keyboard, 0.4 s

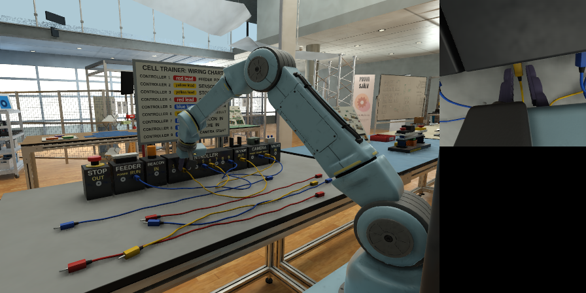R -142 226 895, -26 89 36, 82 0 57, 21. Base. Camera 293, 0 17 99, 100 1 0

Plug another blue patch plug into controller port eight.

> a12 r31 s34 q5 z4
